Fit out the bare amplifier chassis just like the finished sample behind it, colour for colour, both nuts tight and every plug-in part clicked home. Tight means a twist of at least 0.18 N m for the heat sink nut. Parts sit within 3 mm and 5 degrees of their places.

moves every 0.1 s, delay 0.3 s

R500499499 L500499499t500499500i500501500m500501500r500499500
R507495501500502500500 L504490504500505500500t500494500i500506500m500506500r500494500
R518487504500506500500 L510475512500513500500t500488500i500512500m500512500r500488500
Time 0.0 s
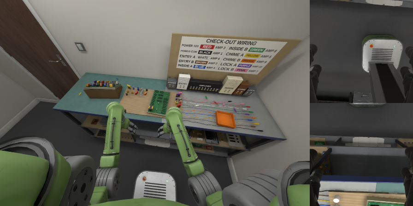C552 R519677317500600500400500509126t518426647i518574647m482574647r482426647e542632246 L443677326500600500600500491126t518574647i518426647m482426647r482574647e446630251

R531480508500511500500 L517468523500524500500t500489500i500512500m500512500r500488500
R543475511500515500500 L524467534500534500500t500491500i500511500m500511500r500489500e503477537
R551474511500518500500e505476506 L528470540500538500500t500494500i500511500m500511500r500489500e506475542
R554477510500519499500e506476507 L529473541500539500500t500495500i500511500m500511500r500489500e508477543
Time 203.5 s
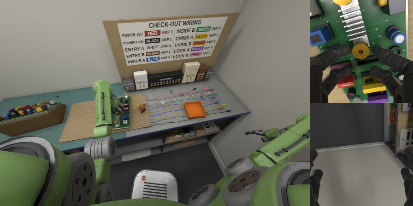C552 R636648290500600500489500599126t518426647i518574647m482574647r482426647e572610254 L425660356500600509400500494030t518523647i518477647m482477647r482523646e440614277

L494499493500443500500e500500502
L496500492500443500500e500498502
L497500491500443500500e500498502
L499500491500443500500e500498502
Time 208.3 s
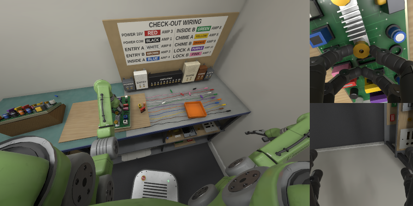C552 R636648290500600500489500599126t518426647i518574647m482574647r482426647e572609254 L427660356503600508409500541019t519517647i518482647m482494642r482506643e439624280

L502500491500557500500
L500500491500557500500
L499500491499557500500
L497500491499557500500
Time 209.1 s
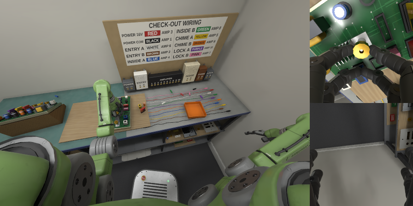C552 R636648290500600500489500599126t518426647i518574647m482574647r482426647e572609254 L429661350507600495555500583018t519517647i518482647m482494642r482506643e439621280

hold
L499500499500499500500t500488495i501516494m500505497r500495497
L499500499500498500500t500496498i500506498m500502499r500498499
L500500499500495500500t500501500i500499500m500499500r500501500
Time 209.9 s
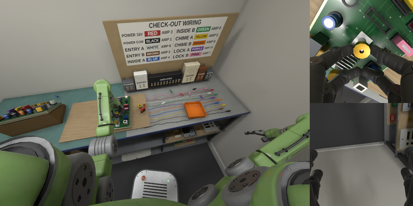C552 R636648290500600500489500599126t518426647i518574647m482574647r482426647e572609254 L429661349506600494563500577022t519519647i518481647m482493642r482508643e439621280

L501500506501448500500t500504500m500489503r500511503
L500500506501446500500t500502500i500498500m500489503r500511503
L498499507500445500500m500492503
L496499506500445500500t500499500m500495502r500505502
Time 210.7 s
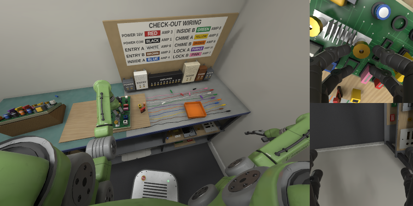C552 R636648290500600500489500599126t518426647i518574647m482574647r482426647e572609254 L428660355506600506427500568031t519523647i518477647m482479646r482522647e440616278

L492499500501446500500
L492499498500446500500e501499501
L492499496500445500500e501501502
L493500495500445500500e500501502
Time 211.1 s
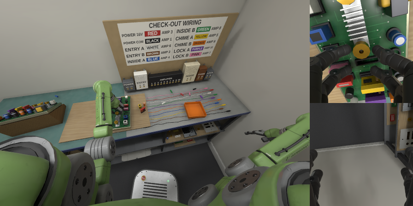C552 R636648290500600500489500599126t518426647i518574647m482574647r482426647e572609254 L425661356499600509400500491030t519523647i518477647m482477647r482523647e440613277

L494500494500445500500e500499502
L495500493500445500500e500499502
L496499492500445500500e500499503
L498499491500444500500e500499503
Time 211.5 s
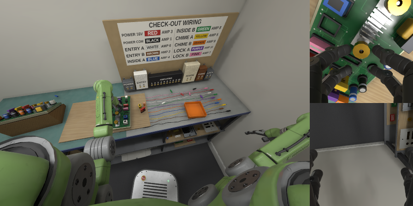C552 R636648290500600500489500599126t518426647i518574647m482574647r482426647e572609254 L422660355493600505440500420030t519523647i518477647m482477647r482523647e440613277

L500499491500444500500e500497502
L501500492500445500500e500496502
Re500501500 L503500492500445500500e499497502
Re500502500 L504500493500445500500e499498502
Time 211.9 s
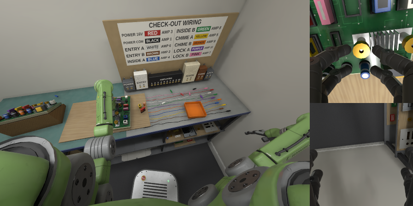C552 R636648290500600500489500599126t518426647i518574647m482574647r482426647e572609254 L421660351491600498520500402030t519523647i518477647m482477647r482523647e440613278

Re500502500 L505499494500445500500e499498502
Re501502501 L506499495500444500500e499497502
L506500497500448500500
Re500497500 L504500499500468500500e499498501
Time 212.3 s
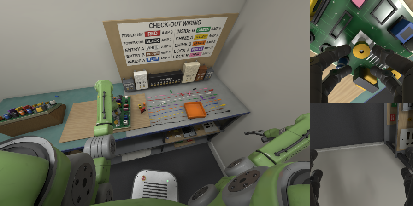C552 R636648290500600500489500599126t518426647i518574647m482574647r482426647e572610254 L423661348495600492586500450030t519523647i518477647m482477647r482523647e440612278

L501499499e500503501
Le500502500
L499499499500500500500
hold
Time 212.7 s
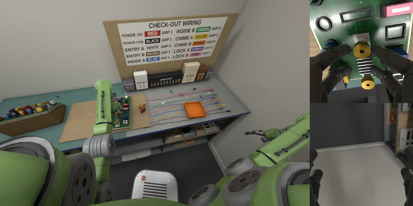C552 R636648290500600500489500599126t518426647i518574647m482574647r482426647e572609254 L425661348499600491600500497030t519523647i518477647m482477647r482523647e440611278

Lt500497500i500503500m500503500r500497500
L500500499501501500500t500494500i500505500m500505500r500495500
L500499499501502500500i500505500r500495500
L499499499500502499500t500494500i500505500m500505500r500495500
L499500499500503499500t500499500i500502500m500505500r500495500
L498500499500506500500t500494498i500508498m500506498r500493498
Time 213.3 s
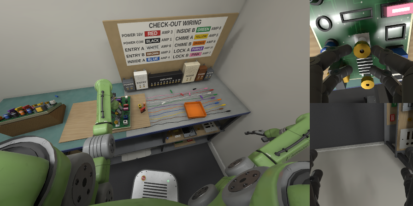C552 R636648290500600500489500599126t518426647i518574647m482574647r482426647e572609254 L425661348499600492600500496023t519519647i518480647m482480647r482520647e440611278

L498500499500511500500t500489495i500515494m500512495r500487495
L496500500500522500500t500485493i500521491m500516492r500484492
L495499501500533500500
L494499502501545500500t500484494i500521491m500509496r500491496
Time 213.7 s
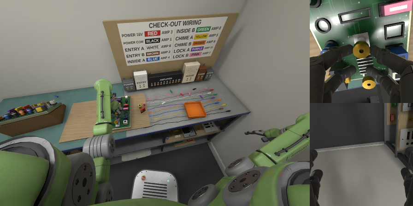C552 R636648290500600500489500599126t518426647i518574647m482574647r482426647e572609254 L425660348499600492599500488020t519518647i518482647m482487646r482513646e440612278

L493499504501554500500
L494499505500557501500e500509502
L495499506500557501500e500507500
L497499507500557500500
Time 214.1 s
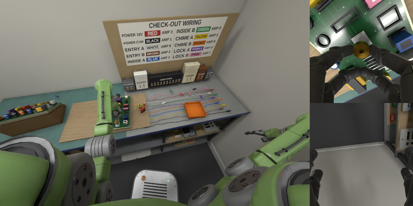C552 R636648290500600500489500599126t518426647i518574647m482574647r482426647e572609254 L423661349495600494577500436018t519517646i518483646m482494642r482506642e440616279

L499499508500558500500
L501499508501558500500
L502499507501557500500
L504499506500557500500
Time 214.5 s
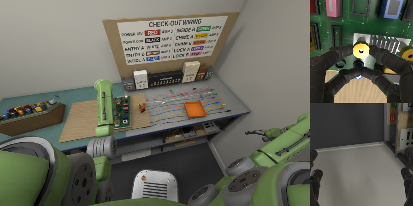C552 R636647290500600500489500599126t518426647i518574647m482574647r482426647e572609254 L421659352491600500501500400018t519517647i518483646m482494642r482505642e440619279

L506499505500558500500
L507499504500558500500
L508499502500558500500
L508499500500557500500e499500501
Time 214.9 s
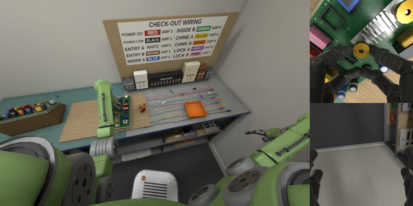C552 R636647290500600500489500599126t518426647i518574647m482574647r482426647e572609254 L423660355494600507424500435018t519517647i518483646m482494642r482505642e440624280

Re500500500 L508499498500557500500e500494498
L508500496500557500500
L507500494500558500500
L506499493500559500500
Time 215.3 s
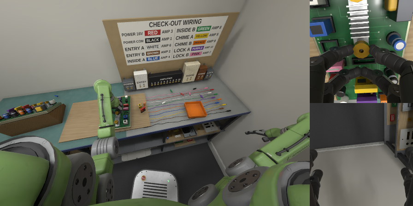C552 R636648290500600500489500599126t518426647i518574647m482574647r482426647e572609254 L426660356502600509402500518018t520517647i518482646m482494642r482505642e440625280

L506499495500554499500
L505500498500534499500i501519492
Lt498485494i501519493m500508497
L504499500t498487495i502519493r500493497
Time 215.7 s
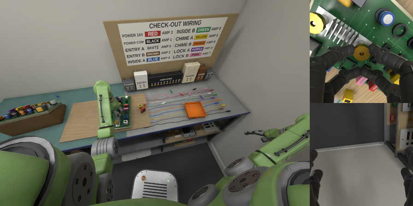C552 R636648290500600500489500599126t518426647i518574647m482574647r482426647e573610254 L429661354507600504450500587017t521516647i518483646m482494642r482505642e440626282

Lt498488495i502519493m500507497
L504499500501501500500t498489495i502517493m500506497r500495497
L504499499501507500500i502516494m500505498r500495498
L504499498500513499500t498490496i502516494m500504498r500496498
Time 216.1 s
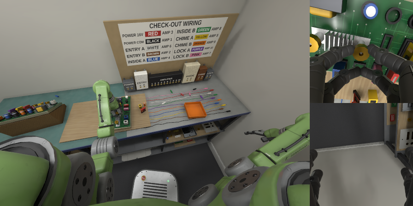C552 R636648290500600500489500599126t518426647i518574647m482574647r482426647e573610254 L429661353508600503468500595016t520515647i518483646m482494643r482506643e439626282

Re500501500 L504500498500516499500t498489496i502517494r500495498e500494500
L504500498500516500500t498488495i503518493m500506497r500494497
L504499498500510500500i503518493
L504500498500504499500i503518493
